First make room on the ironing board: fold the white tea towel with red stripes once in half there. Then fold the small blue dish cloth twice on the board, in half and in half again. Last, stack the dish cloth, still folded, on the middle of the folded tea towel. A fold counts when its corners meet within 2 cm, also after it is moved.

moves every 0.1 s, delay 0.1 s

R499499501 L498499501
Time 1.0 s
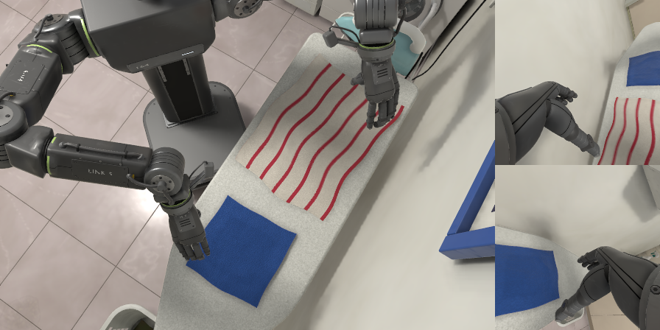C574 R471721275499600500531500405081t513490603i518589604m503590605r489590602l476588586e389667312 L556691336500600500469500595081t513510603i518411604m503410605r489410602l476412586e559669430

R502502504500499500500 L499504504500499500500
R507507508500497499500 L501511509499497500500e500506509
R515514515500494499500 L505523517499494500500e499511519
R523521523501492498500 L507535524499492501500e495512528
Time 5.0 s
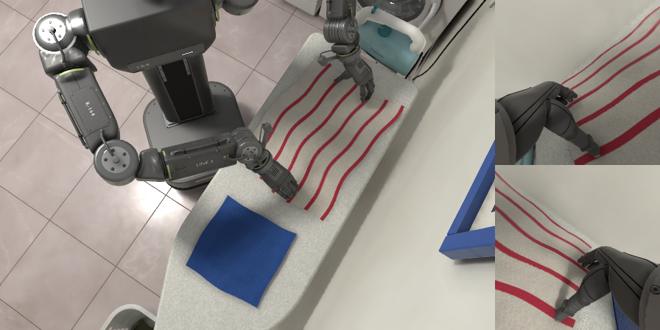C574 R520775317508599507578498438081t513490603i518589604m503590605r489590602l476588586e424718312 L573775383496599490422503562081t513510603i518411604m503410605r489410602l476412586e548688464

R499506500 L499505501
hold
hold
hold
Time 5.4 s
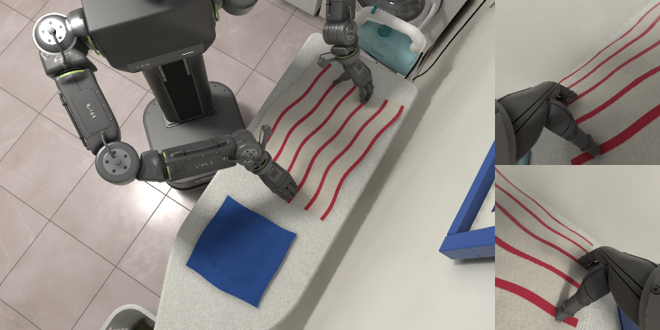C574 R520776317509599507578497438081t513490603i518589604m503590605r489590602l476588586e424720312 L573776383496599490422503562081t513510603i518411604m503410605r489410602l476412586e548689463

hold
R498501501 L499501501
R498503501e500508502 L499503501
Re500508502 L499503500
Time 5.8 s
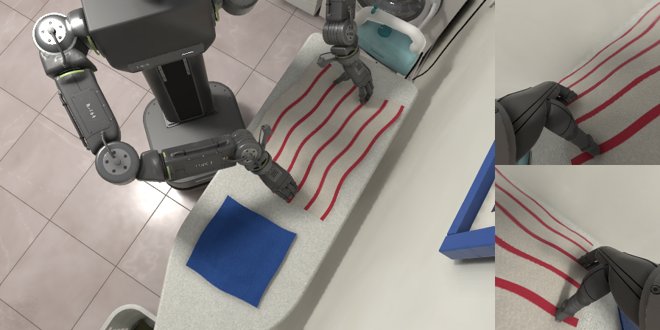C574 R520777317509599507578497438081t513490603i518589604m503590605r489590602l476588586e424721312 L573777383495599490422503562081t513510603i518411604m503410605r489410602l476412586e548690463

hold
hold
hold
L499500501
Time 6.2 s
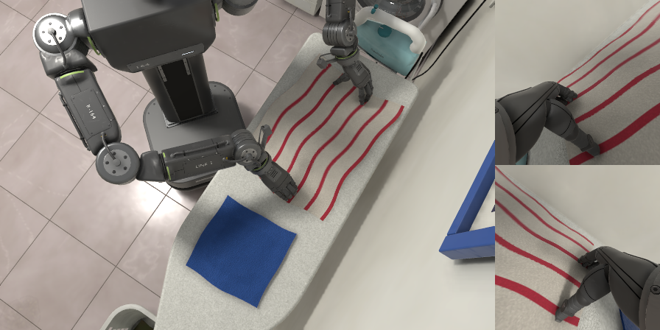C574 R520777317509599506578497438081t513490603i518589604m503590605r489590602l476588586e424722313 L573777383496599490422503562081t513510603i518411604m503410605r489410602l476412586e549690463

L499501501
hold
hold
Rt500502501i500498501m500497500r500497500l500498501 Lt500498501i500502501m500503500r500503500l500502501
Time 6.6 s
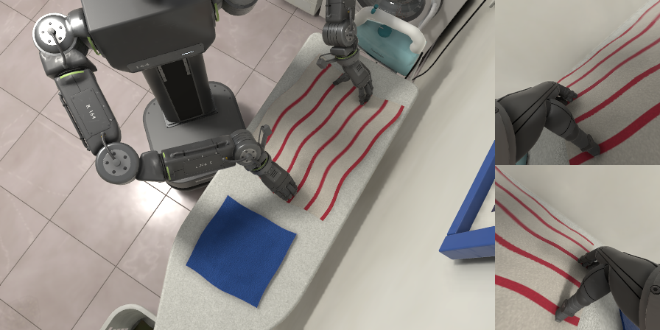C574 R520777317509599506578497438081t513490603i518589604m504590605r489590602l476588586e424722313 L573778383496599490422503562081t513510603i518411604m503410605r489410602l476412586e549690463

Rt500505501i500495501m500495500r500495500l500497502e501505502 Lt500496501i500505501m500505500r500505500l500503502
R499501500t500504501m500495500r500495500 Lr500505500
R499501500t500506501i500495500m500494500r500495500 Lt500495501i500505500m500506500r500505500
Rt500508501i500495500r500495500l500497502 Lt500491501i500505500m500506500r500505500l500503502
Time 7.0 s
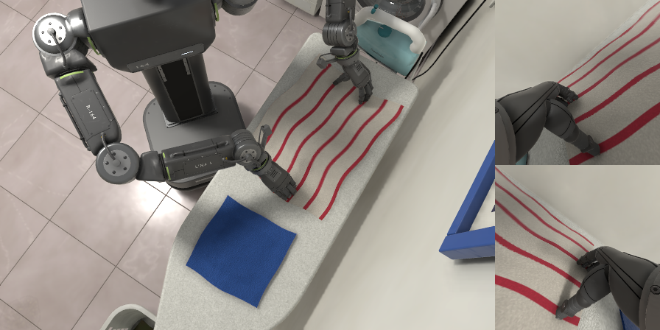C574 R520777317509599507578497438080t513492604i518583605m504587605r490584602l476585587e424723313 L573777383496599490422503562081t513510603i518417605m503414605r490416602l476415587e549690463

Ri500495500m500494501r500495500l500496502 Li500505500m500506500r500505500l500504502
Ri500495500m500494501r500495500 Lt500492501i500505500m500506501r500505500
Rt500507500i500495500r500495500l500497501 Lt500492501i500505500m500506501r500505500l501503501
Ri500495500r500495500l500497501 Lt500492501i500505500r500505500l501503501
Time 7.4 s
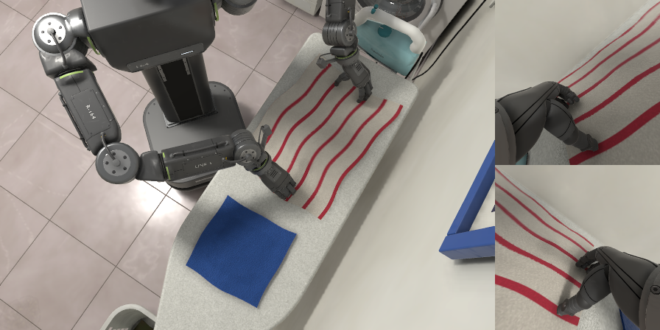C574 R520777317509599507578497438070t513497604i518576605m504584605r490577602l476581590e424723313 L573777383495599490422503562070t513504604i518424605m504418605r490423602l477419590e549690463

Rt500506500i500495500r500495500 Li500505500m500505500r500505500
R499501501t500507500i500495500m500495500r500495500l500495502 Lt500493500i500505500m500505500r500505500l500505502
Rt500507500i500495500r500495500l500490502 Li500505500m500505500r500505500l500510502
Rt500508500i500495500m500495500r500495500 Lt500493500i500505500m500505500r500505500l500508501
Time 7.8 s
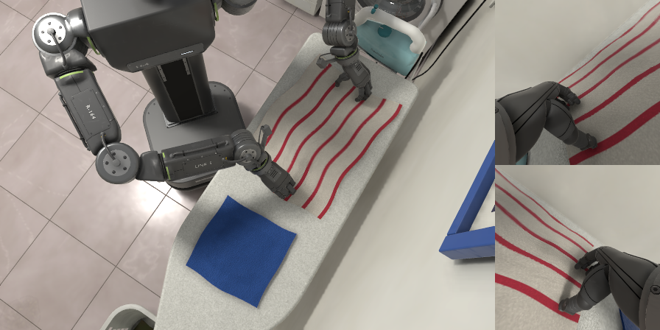C574 R520777317509599507578497438062t513502604i518570605m504582605r490571602l476574592e424723313 L573777383496599490422503562062t513500604i517430605m504421605r490429602l477426592e549690463

Ri500495500m500495500r500495500 Lt500492500i500505500m500505500r500505500l500505500
Rt500507500i500495500m500494500r500495500l500496500 Li500505500m500505500r500505500l500504500
Rt500507501i500495500r500495500l500496500 Lt500492500i500505500m500505500r500505500l500505500
Rt500508501i500495500m500494501r500495500l500496500 Li500505500m500505500r500505500
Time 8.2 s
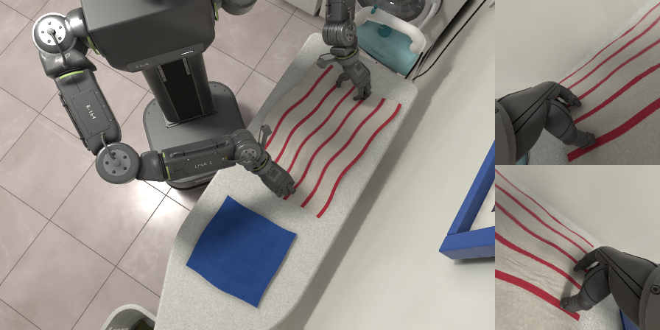C574 R520777317509599507578497438054t513504604i517564605m504579605r490565602l476566592e424723313 L573777383495599490422503562054t513497604i517436605m504423605r490435602l477434592e549690463

Ri500495500r500495500l500496500 Lt499492500i500505500m500505500r500505500l500504500
Rt500501500i500495500m500495500r500495500l500496500 Li500505500m500505500r500505500l500504500
Ri500495500r500495500l500496500 Li500505500r500505500l500504500
Ri500495500r500495500l500496500 Lt500493500i500505500m500505500r500505500l500505500
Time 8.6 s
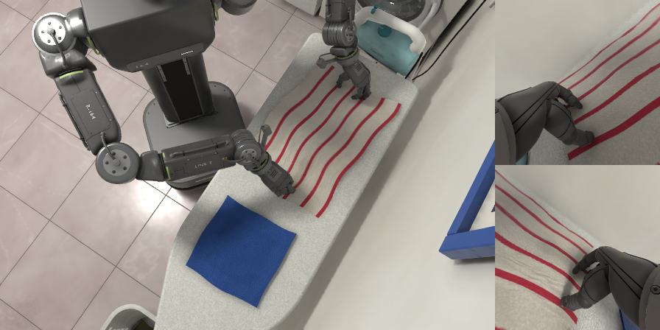C574 R520777317509599507578497438049t513505604i517557605m504577605r490558602l476561592e424723313 L573777383496599490422503562048t513494604i517443605m504424605r490442602l477439592e549690463

Ri500495500m499495500r500495500l500495500 Lt500497501i500505500m500501500r500505500l500505500
Ri500495500r500495500l500495500 Li500505500r500505500l500505500
Ri500495500m500495500r500495500l500494500 Li500505500r500505500l500505500
Ri500495500m500495500r500495500l501494500 Lt500498500i500506500r500505500l500505500
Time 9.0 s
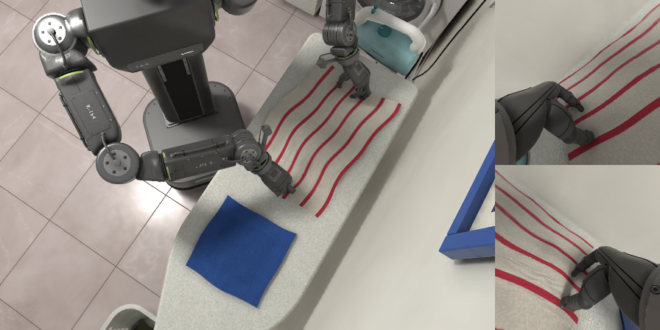C574 R520777317509599507578497438046t513505604i517552605m503576605r490553602l476556592e424723313 L573777383495599490422502562045t513494605i517448605m504424605r490447602l477444592e549690463

Ri500494500r500495500l501494500 Li500506500r500505500l500505500
Ri500494500m500495500r500495500l500494500 Lt500499500i500506500r500505500l500505500
Ri500494500r500495500l500494500 Li500506499r500505500l500506500
Ri500494499m500495500r500495500l500494500 Li500506499r500505500l500506500
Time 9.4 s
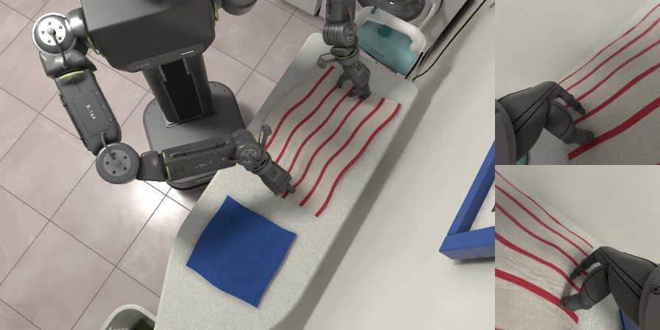C574 R520777317509599507578497438042t513505604i518544606m504574605r490546602l477547592e424723313 L573777383495599490422502562041t513494604i517456606m504424605r490454602l477452592e549690463

Ri500494498r500495500l500494499 Li500505499r500505500l500506500
Rt501521498i499491496m500495500r500508500l500506500 Li500504499r500505500l500506500
Rt502539491i498484492m500490499l500510500 Lt501478497i499508497m500506500r500490500l500493500
Rt505551480i497479487m500484497r500507500l500508500 Lt503460489i498515492m500512499l501488500
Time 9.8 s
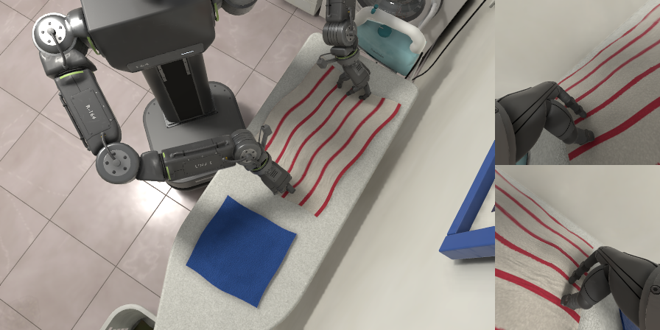C574 R520777317509599506578497438017t513523603i517533601m504572605r490549602l477549592e424723313 L572777383495599490422502562036t513492604i517463604m504424605r489457603l476457592e549690463

Rt505537480i497483488m500482496r500498500l500499500 Lt505448478i497521486m500517497r500492500l501490499
Rt506532482i497481487m500483497r500492500l500493500 Lt505463480i497517488m500519497r500501500l501500499
Rm500484497r500492500l500493500 Lt507469482m500516497r500505500l500506500
Rt507521487i498485489m501483496r500494499l501494500 Lt503517509i501491504m500497502r500502500l500501500
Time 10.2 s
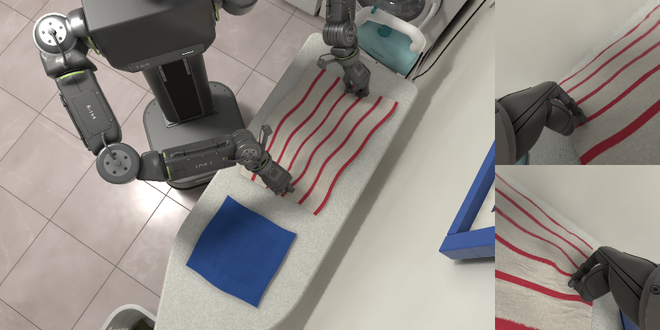C574 R520777317509599506578497438000t510540597i516529600m503566605r489546603l476546592e424723313 L573778383496599490422503562000t510452593i516473599m504444602r490451602l477450592e549690463

Rt507521487 Lt503517511m500498503r500505500l500504500
Rt507522487r501495499l500497500 Lt503513509m500500503r500505500l500505500
R499499500500500500500i498487490m501482495r501494499 L499499500t504505504i501494503r500505500
Rt508523486r502490496 Lt504503503m500504500r500506499l500505500
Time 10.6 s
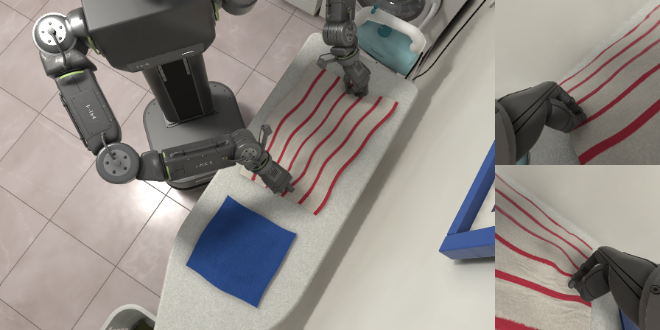C574 R520777317509599506578496438000t510539598i516529600m503565605r489545604l477542592e424723313 L573777383496599490422503562000t508462602i517466602m504441605r489456603l476455592e549690463

Rr502490495 Lt504502503m500505500r500505500l500505500
Rr502491495l500499500 Lt504502503m500505500r500504500
Rt508523485 Lt504501502m500505500
Rr501493496 Lt504499502m500505500
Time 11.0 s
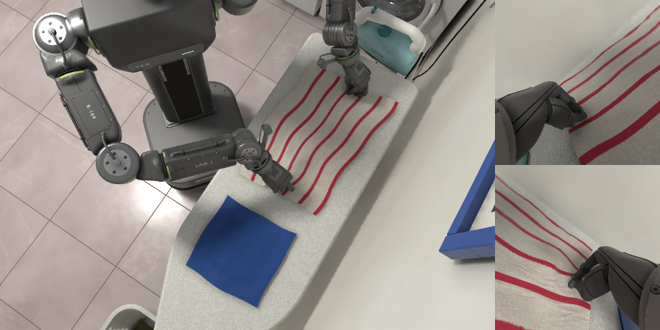C574 R520776317510599506579496438000t510539598i516529600m504562605r490542603l476541592e424723313 L573777383496599490422503562000t509459603i518463604m504444605r489462602l476460592e549690463

R498502500 L498501501m500506500
Rr500494497 Lt505494498i499502499m500503499r500496500l501496500
R498501500 L498499501t507476487i498513493m500509496r500498500l501498500
R498498500e500503501 L498496501t510463474i497522487m500513494r500499500l500499500
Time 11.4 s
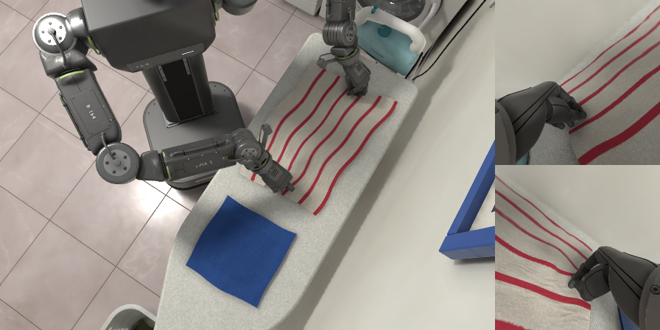C574 R520776317510599506579496438000t510539598i516529600m504562605r489542602l476541592e424723313 L573777383496599490422503562000t509454602i517463604m504447605r489460602l477458592e549690463

R498494499r502493497e499504501 L498491501t511463471i497523485m500514494
R497492499501501501500e499505501 L498488500t511467474i497521486
R497491499t508523485m500486495l500499499e500503501 L498487500i497519487
R497491500 L499487500t512469475
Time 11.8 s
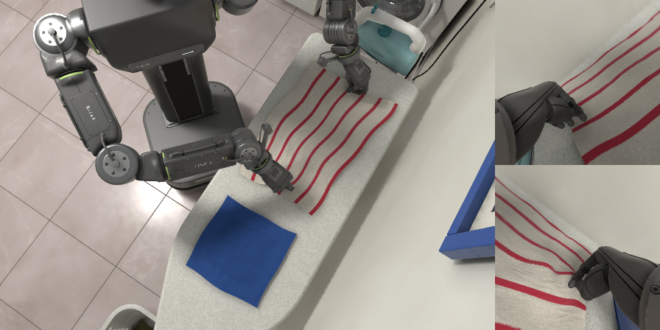C574 R520774317509599506578497438000t510543597i516529600m504554603r491537601l477540592e423724313 L573774383496599490422503562000t508449600i517468602m502446605r489460602l477459592e548688464

R499492500m500491497 L499490501t511475478i498513491m502514494r500498500l500498500
R499495500500500501500i498487491 Lt509482485i499508496m502511496
Lt507490490i500503499m501509497
Rt508521486 Lt505498496i501499501m501507498
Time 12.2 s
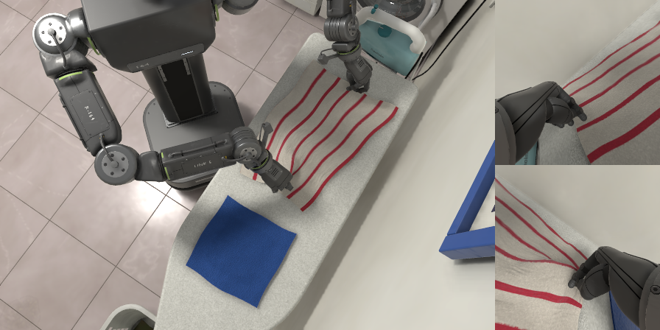C574 R520772316508599507578498438000t510543597i516530600m503554603r491537601l476540591e423724313 L573772383495599490422503562000t508450599i517466603m503446606r489459602l477457592e547686464

Ri498486489 Lt504506501i502496502m501504499
Lt504510504i503493503m501502500
Ri498486490 L498499500t503511504i503491503m500500499r500497500l500497500
Ri498487491 L497500500501500499500t502520506i502482505m500493500r499488501l498490501
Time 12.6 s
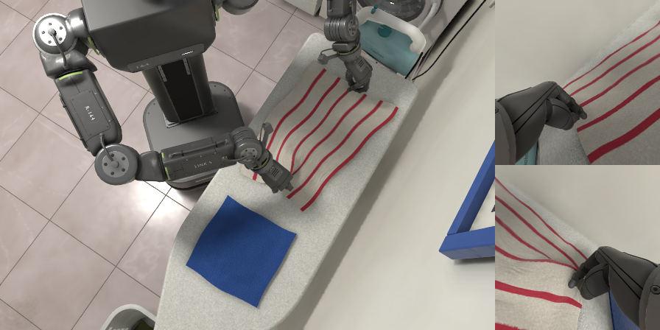C574 R520772316508599507578498438000t510543597i516529600m503554604r491537601l476540591e423724313 L573772383496599490422503562000t509458600i519461604m503448605r489458602l477456592e547686464

R499499501 L496500499502500499500t501529504i503474503m500486500r500480501l499482501
L495500498503500498500t501528502i501476502m500486501r500479500l500481500
L495500498503500498500t501518500i500483499m500491500r501487499l501486499
L495501498i498490498r500492499l501491499
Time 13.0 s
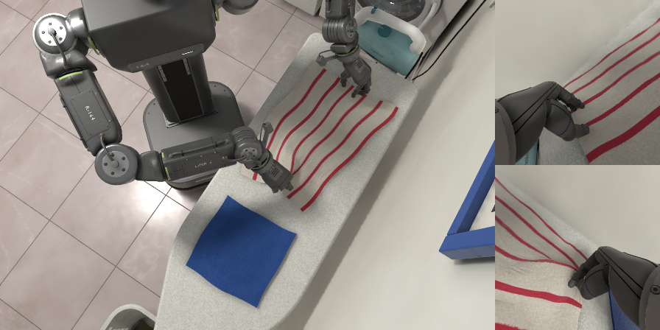C574 R520772316508599507578498438000t510543597i516530600m503554604r491537601l476540591e423724313 L571772383497600493422502562040t511488604i520436609m503433606r489435603l476435592e548687463

L496501499502500499500t501502500i498494497l501495499
L495501499503500499500i499498498r500498500
L495500499503501498500
L495500499503501498500
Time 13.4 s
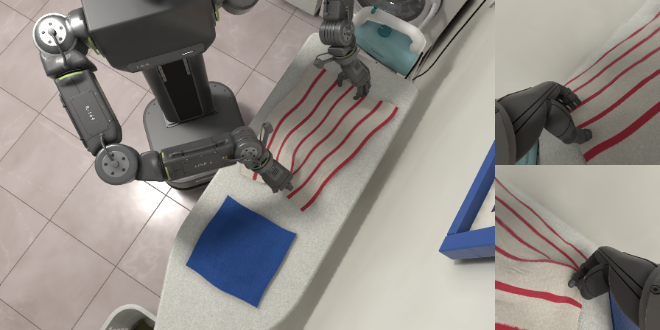C574 R520772316508599507578498438000t510543597i516530600m503554604r491537601l476540591e423724313 L570772382499600496422502562046t512490604i519432606m503432605r489432602l477431591e549687462

L495500499t501499501i499501500
L495500499502500498500
L496500499t501499500
L497500499501500499500
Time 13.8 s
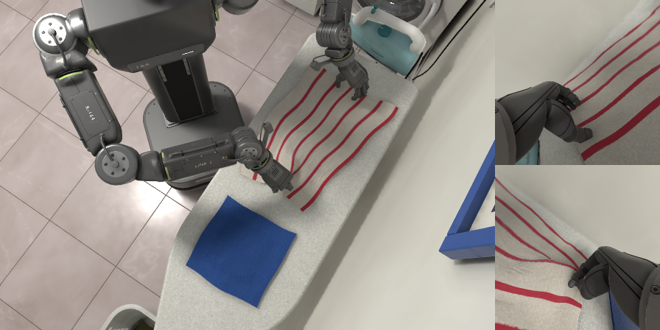C574 R520772316508599507578498438000t510543597i516530600m503554604r491537601l476540591e423724313 L569773382501600498422502563044t512489605i518432606m503432605r489432602l477430591e550688461

L498500500
hold
hold
L498500501t500506500i500494500m500495500r500495500l500494500
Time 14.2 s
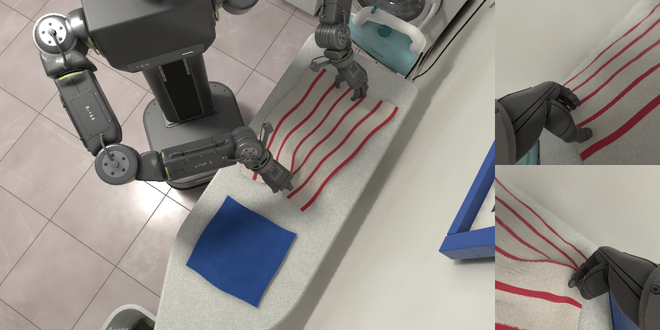C574 R520772316508599507578498438000t510543597i516530600m503554604r491537601l476540591e423724313 L569773382501600499422502563044t513489604i518433606m503432605r489432602l477430591e550688461

L498501500t500511500i500489500m500489500r500489500l501493499
L498502500t500516500i500485500m500485500r500485500l501490497
L498502500t500517499i500486499m500483500r500485500l500489496
L498502500i500490498r500491500
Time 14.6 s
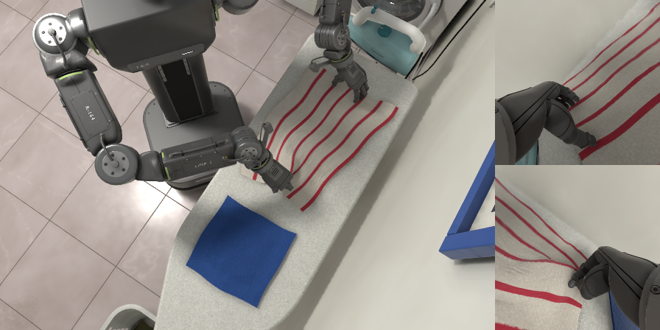C574 R520772316508599507578498438000t510543597i516530600m503554604r491537601l476540591e423724313 L569774381501600499422502563071t512503605i518418606m503419606r489418603l477421590e550689460

L498501500r500494500l499495497
L498501500l500497498
L498502500
L498502500
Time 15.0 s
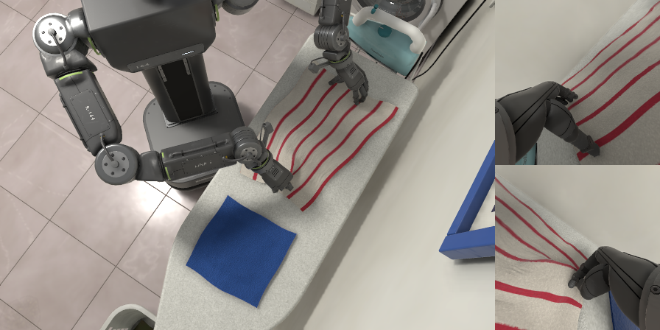C574 R520772316508599507578498438000t510543597i516530600m503554604r491537601l476540591e423724313 L568774381501600499422502563081t512511603i518413605m503410606r489410603l477413586e551689460

L498502500l500499500
L498502500
L497502500
L497502500
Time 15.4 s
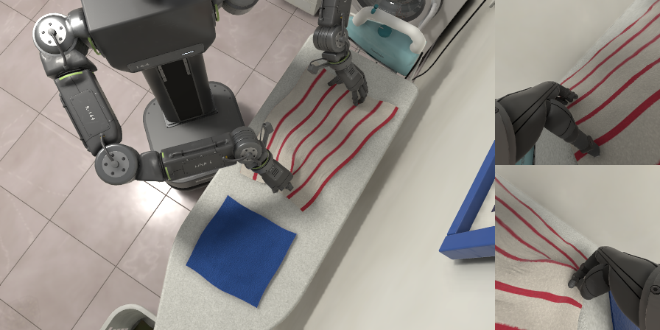C574 R520772316508599507578498438000t510543597i516529600m503554604r491537601l476540591e423724313 L568776381501600499422502563081t512511603i518413605m503410606r489410603l477412586e551690459

hold
L498502500
L498502500
hold
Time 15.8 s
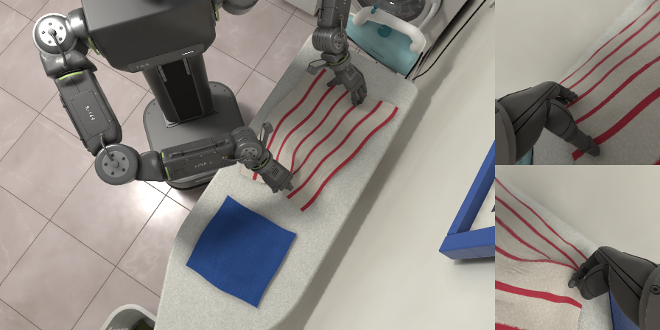C574 R520772316508599507578498438000t510543597i516529600m503554604r491537601l476540591e423724313 L568776381501600499422502563081t512511603i518413605m503410606r489410603l477412586e552690459

hold
hold
L499501501
L499502501
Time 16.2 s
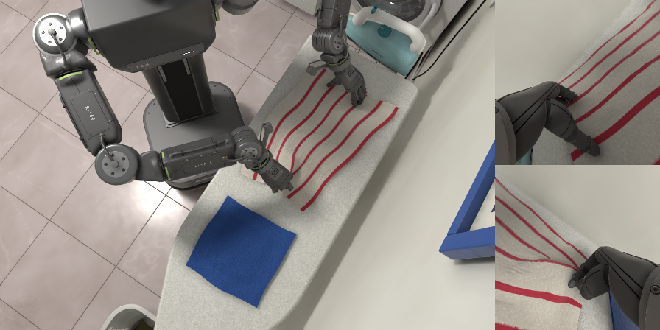C574 R520772316508599507578498438000t510543597i516529600m503554604r491537601l476540591e423724313 L568777381501600499422502563081t512511603i518413605m503410606r489410603l477412586e552691459

L499504501
L499504500
hold
hold
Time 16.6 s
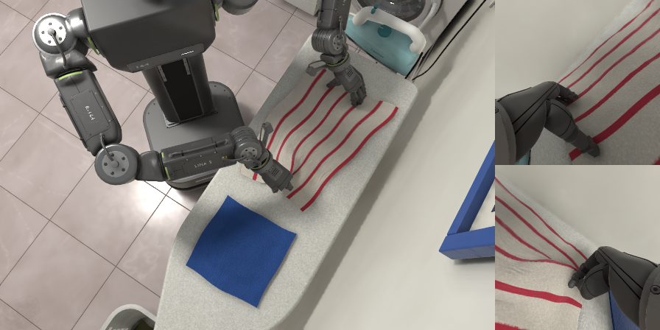C574 R520772317508599507578498438000t510543597i516529600m503554604r491537601l476540591e423724313 L568778381502600499422502563081t512511603i518413605m503410605r489410603l477412586e553691458

L499502501m501500500
hold
Lt501499500
Lt501492502i500502500m501503500r500503500l500502501
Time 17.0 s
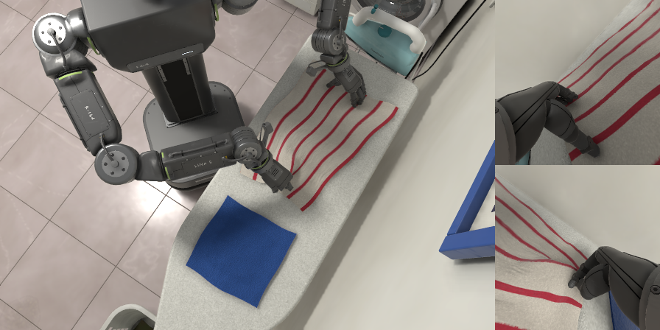C574 R520772316508599507578498438000t510543597i516529600m503554604r491537601l476540591e423724313 L568778381501600499422502563081t512511603i518413605m503410605r489410603l477412586e553691458

Lt501487501i500507500m500509500r500509500l500506503
L499501500500500499500t500482502i500510500m500513501r500511499l500508504
Lt500495502i500510500m500513501r500510499
L499502500499500499500i500511500m500513501r500511500l500506503
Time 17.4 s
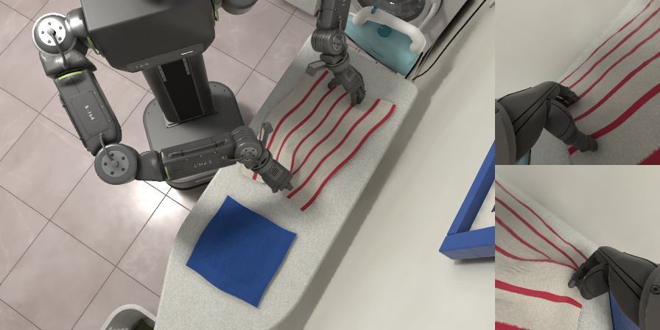C574 R520772317508599507578498438000t510543597i516529600m503554604r491537601l476540591e424724313 L567778381502600499422502563072t512504604i517422606m503417605r489420602l477419589e553691458

L499502501i500511500m500512500r500513500l500509502
L499503502499500499500t501501500i500510500m500512500r500511500l500509502
Li500504500m500511500r500505500
Lt501502500i500503500m500505500r500503500l500505500
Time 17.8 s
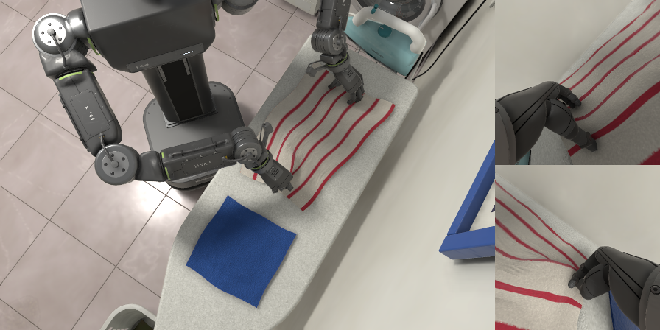C574 R520772316508599507578498438000t510543597i516529600m503554604r491537601l476540591e424724313 L568777381502600498422503563061t512505605i517435606m503429606r489434602l477429592e552691459

L498503502499500499500i500501500m500501500
Lt501482502i500510498m500506498r500504500l500506500
L498503502499500498500t502462500i500519495m501511497
Lt504446492i499524492m501515496r500505500l500504500
